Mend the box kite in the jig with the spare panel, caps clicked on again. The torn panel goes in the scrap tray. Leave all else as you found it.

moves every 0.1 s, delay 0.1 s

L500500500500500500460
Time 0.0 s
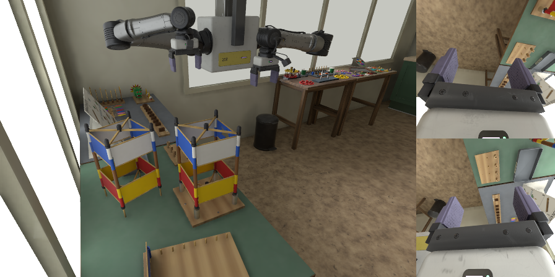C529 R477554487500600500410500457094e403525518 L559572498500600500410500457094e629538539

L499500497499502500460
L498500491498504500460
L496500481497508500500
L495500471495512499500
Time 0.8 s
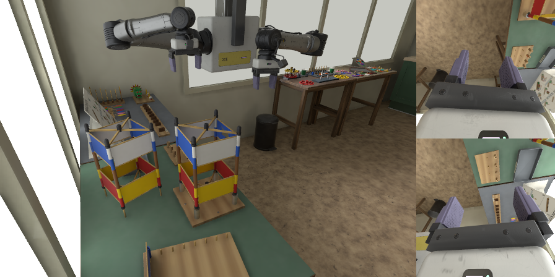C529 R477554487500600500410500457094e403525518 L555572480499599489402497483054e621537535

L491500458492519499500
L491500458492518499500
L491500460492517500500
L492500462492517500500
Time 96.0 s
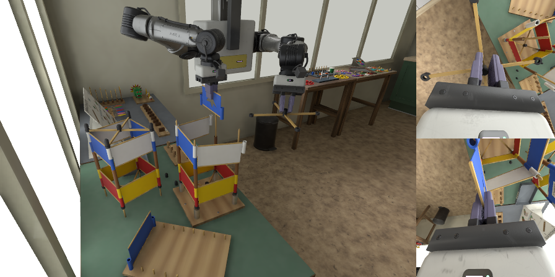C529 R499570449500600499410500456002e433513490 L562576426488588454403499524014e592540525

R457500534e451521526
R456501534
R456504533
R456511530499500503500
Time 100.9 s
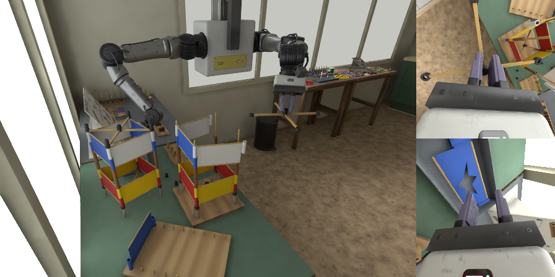C529 R407645494443579478423439479038e388548529 L562575426488588454403499524014e592540525

R481449502497507485500
R482448502497507484500e487474567
R482448502496507484500e493478563
R481447502496507484500e498481557
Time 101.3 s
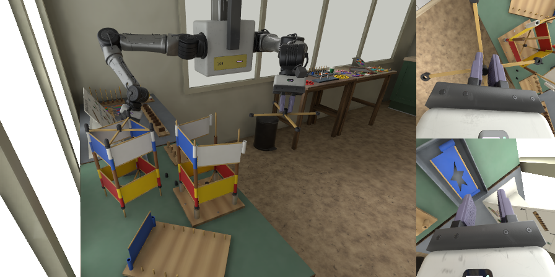C529 R399622495461590479410458490042e380535556 L562576426488588454403499524014e592540525

R482448502497507485500e501483550
R482448501497507484500e504487542
R482448501497507484500e505491537
R482449501496507485500e505495531
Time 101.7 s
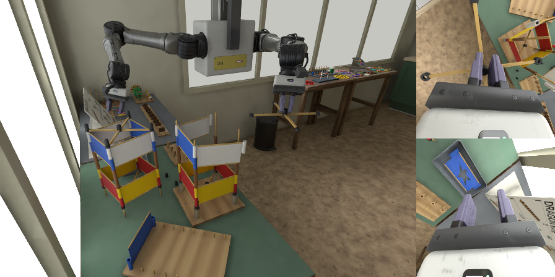C529 R392600496480596478402480502042e380528579 L562576426488588454403499524014e592540525

R484453501497507487500e504498523
R488465500498505490500
R493478500499503493500
R497490500
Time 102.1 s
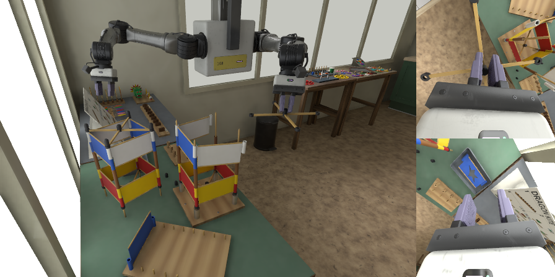C529 R386582497495597475401498510042e382526589 L562576426488588454403499524014e592540525

hold
R500501499500500500500
hold
hold
B500500507
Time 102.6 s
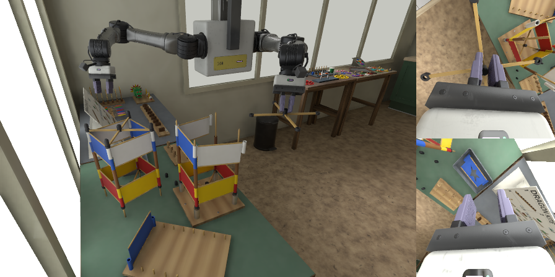C529 R385580497497597474401500511042e382526590 L562575426488588454403499524014e592540525

B500500518
B500500532
B500500544
B500500555
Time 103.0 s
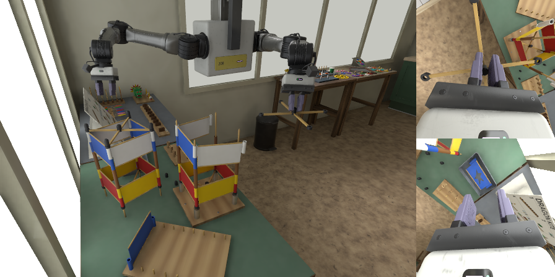C529 R392581488498597474400499504042e383526583 L574576429492588454401499517014e596540529

B500500564
B500500571
B500500575
B500500577
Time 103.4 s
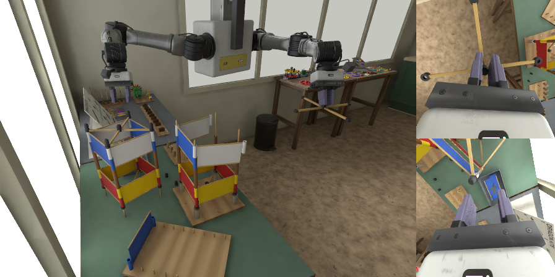C529 R418581465503597475401499485042e389526557 L607575443501588453400499497014e608540544

B500500576
B500500573
B500500567
B500500559
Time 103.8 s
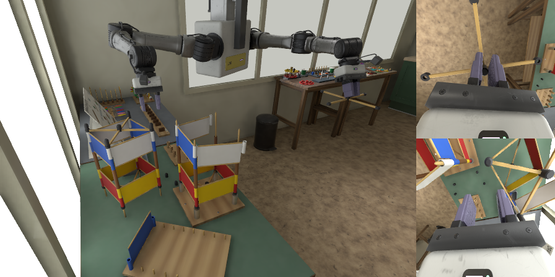C529 R447581447508597476406499466042e403526529 L637575463510588454403499478014e619540565

B500500550
B500500539
B500500526
B500500513
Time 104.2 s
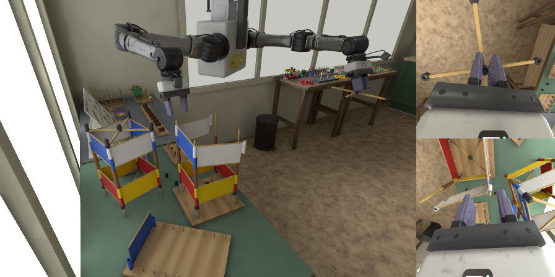C529 R474581437512597477413499451042e416526511 L658575484517588456407499462014e624540580

hold
hold
hold
hold
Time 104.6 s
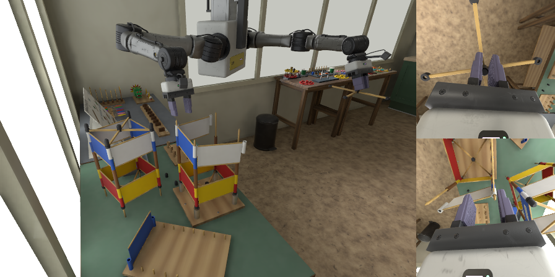C529 R476581436512597477414499450042e418526509 L659576485518588457408499461014e624540582

R497501493500502500500
R494503484499505500500
R489505470498510501500
R484507458498514501500
